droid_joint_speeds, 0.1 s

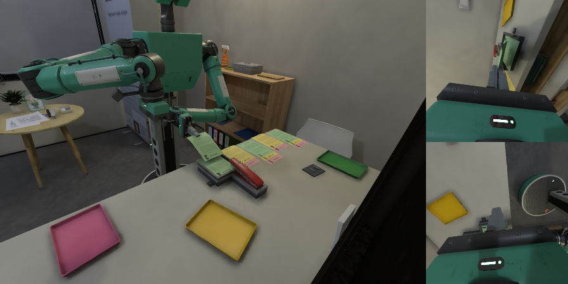R joints 76 57 -69 101 84 -100 131, 583 -352 1070, -1 0 -100, -100 -1 1, 0. L joints 33 2 -87 105 -48 -96 -11, 478 -121 958, 99 0 -16, -16 0 -99, 2. Torso joints 709. Base. Camera 1116 -569 1361, -66 57 -49, 64 77 4

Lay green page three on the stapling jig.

[0.00, 0.01, 0.00, 0.00, 0.00, 0.00, -0.01, 1.00, -0.05, -0.05, 0.10, -0.34, 0.13, 0.19, 0.14, 1.00, -0.001, 0.000, 0.000, 0.00]
